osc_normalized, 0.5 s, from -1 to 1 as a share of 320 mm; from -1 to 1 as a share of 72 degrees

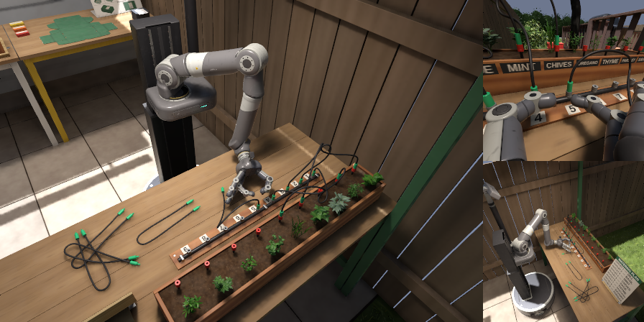R 627 103 886, 96 -25 -16, -25 -97 1, 23, tips 0 -25 157, 30 123 158, 0 22 160, -30 124 157. Base. Camera 1258 -405 1873, -59 39 -70, 52 85 4

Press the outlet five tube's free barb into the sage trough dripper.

[-0.102, 0.010, 0.051, 0.123, 0.266, 0.009, 0.68, 0.000, 0.000, 0.000, 0.000, 0.003, 0.000, 0.000, 0.000, 0.000, 0.000, 0.000, 0.000, 0.000, 0.000, 0.000]
